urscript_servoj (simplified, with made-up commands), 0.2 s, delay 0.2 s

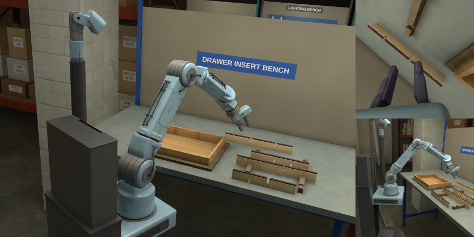R joints -10 33 -9 90 -38 39 -47, 688 -24 1008, 45 -32 -84, -73 40 -55, 30. Torso joints 476. Base. Camera -686 -907 1631, 68 65 -35, 71 -70 6
servoj([-0.1707, 0.5673, -0.1536, 1.5756, -0.6695, 0.6862, -0.8146])
rq_move(148)
set_torso([0.476])
set_base([0.000, 0.000, 0.0000])

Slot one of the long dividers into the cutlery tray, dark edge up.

servoj([-0.1683, 0.7578, -0.0720, 1.2307, -0.8448, 1.0834, -1.4762])
